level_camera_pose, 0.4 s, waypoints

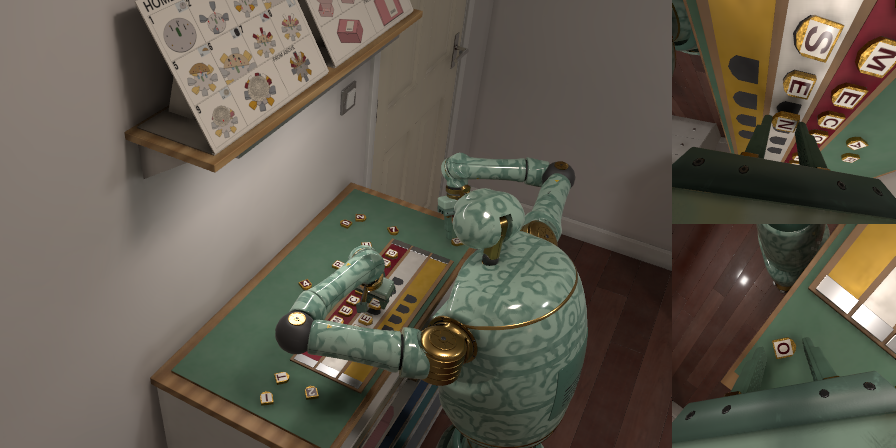R 412 1358 1752, 10 96 -26, -93 0 -35, 51. L 150 1353 1437, 19 92 34, -86 0 50, 34. Base. Camera 1407, 2 61 80, 100 -3 0
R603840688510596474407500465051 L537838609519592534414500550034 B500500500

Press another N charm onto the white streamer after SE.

L538842610519592534414500550000
